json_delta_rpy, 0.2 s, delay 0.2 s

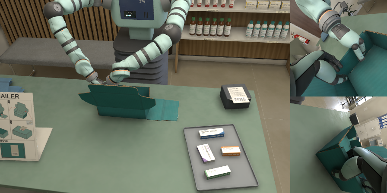R 476 -115 32, 31 1 -95, -1 100 0, 5, tips 12 28 103, 18 45 106, 3 47 104. L 537 -87 80, 14 0 -99, -2 100 0, 19, tips 13 -23 105, 18 -55 105, 4 -54 104. Base. Camera 1462 310 967, -73 -15 -67, -17 98 -4

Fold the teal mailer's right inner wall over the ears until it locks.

{"right": {"position": {"x": 0.1, "y": 0.5, "z": -3.7}, "grip": 0.00, "middle": {"middle_x": 0.0, "middle_y": 1.8, "middle_z": 0.3}}, "left": {"position": {"x": -0.1, "y": 0.7, "z": -6.0}, "grip": 0.25, "middle": {"middle_x": -0.1, "middle_y": -1.3, "middle_z": 0.7}}}
